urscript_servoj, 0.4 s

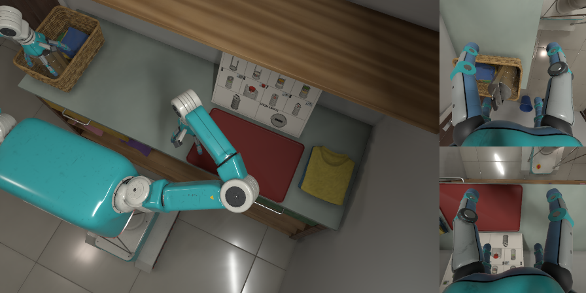R joints 96 93 -59 127 122 -101 17, 313 -319 282, 0 0 -100, 71 70 0, 126, tips 0 -73 123, 73 0 123, 0 73 123, -73 0 123. L joints 123 85 -84 120 -60 95 -72, 360 276 327, 14 1 -99, -68 -72 -10, 126, tips 0 73 123, 73 0 123, 0 -73 123, -73 0 123. Torso joints 379. Base. Camera -44 -583 1330, 31 14 -94, 40 -92 0
servoj([1.6836, 1.6249, -1.0332, 2.2240, 2.1365, -1.7668, 0.2886]) # right
rq_move(0) # right
set_thumb([0.000, -0.073, 0.123]) # right
set_index([0.073, 0.000, 0.123]) # right
set_middle([0.000, 0.073, 0.123]) # right
set_ring([-0.073, 0.000, 0.123]) # right
servoj([2.1523, 1.4802, -1.4576, 2.0909, -1.0399, 1.6495, -1.2614]) # left
rq_move(0) # left
set_thumb([0.000, 0.073, 0.123]) # left
set_index([0.073, 0.000, 0.123]) # left
set_middle([0.000, -0.073, 0.123]) # left
set_ring([-0.073, 0.000, 0.123]) # left
set_torso([0.379])
set_base([0.000, 0.000, 0.0000])

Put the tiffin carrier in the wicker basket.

servoj([1.6915, 1.6295, -1.0264, 2.2296, 2.1504, -1.7729, 0.2954]) # right
set_thumb([0.000, -0.072, 0.124]) # right
servoj([2.1651, 1.4443, -1.4398, 2.1405, -0.9962, 1.6314, -1.1725]) # left
set_middle([0.000, -0.072, 0.123]) # left
